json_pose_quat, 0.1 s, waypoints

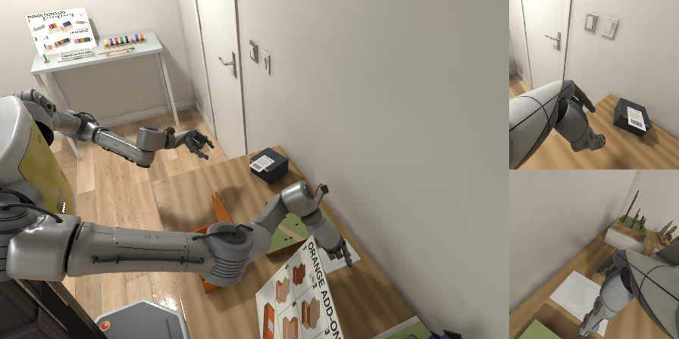R 804 -229 40, 30 4 -95, 13 -99 0, 74, tips 9 -10 133, 16 112 134, 6 47 81, -11 43 71. L 559 301 149, 63 -44 -65, -57 -82 0, 31, tips 13 -18 134, 16 -83 135, 7 -48 80, -11 -43 71. Base. Camera 364 -690 908, 27 70 -66, 92 -39 -4
{"right": {"position": [0.804, -0.229, 0.040], "rotation": [0.011, -0.986, -0.062, -0.153], "gripper": 0.074, "thumb": [0.009, -0.010, 0.133], "index": [0.016, 0.112, 0.134], "middle": [0.006, 0.047, 0.081], "ring": [-0.011, 0.043, 0.071]}, "left": {"position": [0.559, 0.301, 0.149], "rotation": [0.126, 0.865, -0.273, 0.402], "gripper": 0.031, "thumb": [0.013, -0.018, 0.134], "index": [0.016, -0.083, 0.135], "middle": [0.007, -0.048, 0.080], "ring": [-0.011, -0.043, 0.071]}, "base": [0.000, 0.000, 0.000]}

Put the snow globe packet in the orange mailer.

{"right": {"position": [0.809, -0.229, 0.013], "rotation": [0.011, -0.986, -0.062, -0.155], "middle": [0.007, 0.047, 0.081]}, "left": {"position": [0.558, 0.301, 0.150], "gripper": 0.032, "middle": [0.007, -0.047, 0.080]}}
